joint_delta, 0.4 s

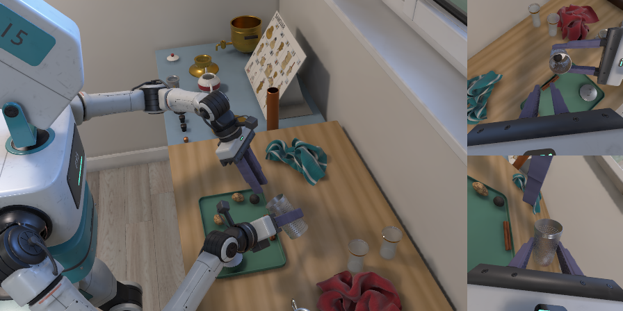R joints 37 29 -45 101 -150 40 -32, 633 -38 108, 75 54 -38, 61 -37 70, 57. L joints 72 26 -61 94 -118 87 27, 576 60 147, 38 -25 -89, -53 -85 1, 27. Torso joints 325. Base. Camera 386 -878 1053, 10 76 -64, 98 -17 -4

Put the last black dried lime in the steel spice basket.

R500500500500500499500492 L465548493579455524625525 B500500500
